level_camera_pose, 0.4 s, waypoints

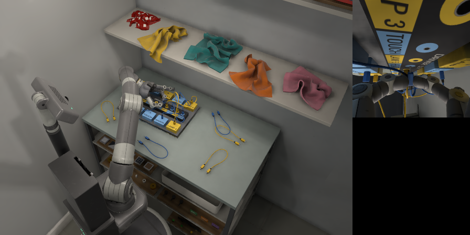R -70 1318 1312, 78 57 -26, 36 -8 93, 5, tips 0 -16 157, 30 129 153, 0 12 160, -30 103 173. Base. Camera 1381, 0 74 67, 100 0 0
R482830578578557474536492593005t500500500i500500500m500500500r500500500 B500500500

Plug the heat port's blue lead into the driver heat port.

R480829579577559475536492593000t500505497m500491495r500505496
